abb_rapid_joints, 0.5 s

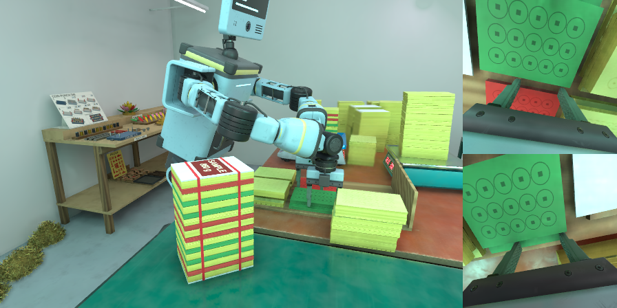R joints 97 41 -95 86 -102 75 -47, 533 -260 38, 0 -3 -100, 100 7 0, 76. L joints 102 -12 -107 62 -92 73 -11, 468 -114 38, 0 1 -100, -100 -6 0, 75. Torso joints 449. Base. Camera 623 -1182 464, -40 88 -27, 91 41 -2
T_ROB_R: MoveAbsJ [96.7,41.3,-95.2,86.2,-101.6,75.5,-47.1], vmax, fine, tool0;
T_ROB_R: g_MoveTo 76.1;
T_ROB_L: MoveAbsJ [101.6,-11.6,-107.1,61.7,-91.7,73.0,-11.3], vmax, fine, tool0;
T_ROB_L: g_MoveTo 75.1;
Set_torso [448.6];
Set_base [0.0,0.0,0.0];

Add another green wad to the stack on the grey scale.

T_ROB_R: MoveAbsJ [96.7,39.9,-95.1,86.7,-102.1,75.8,-45.2], vmax, fine, tool0;
T_ROB_L: MoveAbsJ [101.0,-14.2,-106.8,57.8,-91.4,73.2,-12.5], vmax, fine, tool0;
